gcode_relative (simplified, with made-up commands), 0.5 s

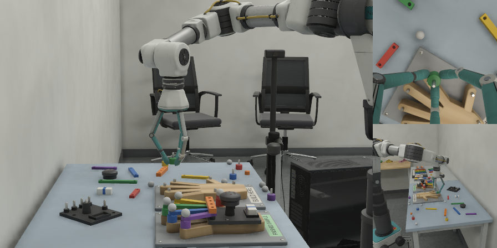R 377 -450 87, 0 0 -100, -83 56 0, 17, tips 0 -16 199, 12 7 199, -12 7 199. Base. Camera 1352 867 458, -60 -78 -16, -79 61 0

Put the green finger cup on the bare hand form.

G91 G1 X48.1 Y31.9 Z-6.9 A0.0 B0.0 C0.0 S2.0
